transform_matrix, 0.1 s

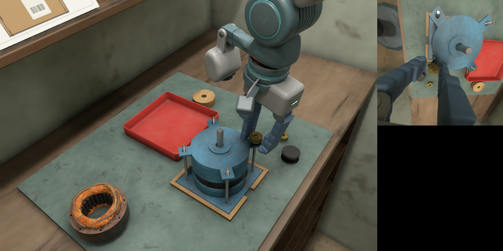R 448 -271 122, 12 -8 -99, 83 -54 14, 31. Camera 412 180 545, 25 -71 -66, -96 -28 -6
matrix: 0.547 0.829 0.116 0.448 0.837 -0.541 -0.077 -0.271 -0.001 0.139 -0.990 0.122; gripper: 0.031

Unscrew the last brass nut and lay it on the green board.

matrix: 0.878 0.474 0.069 0.443 0.479 -0.869 -0.124 -0.276 0.001 0.142 -0.990 0.122
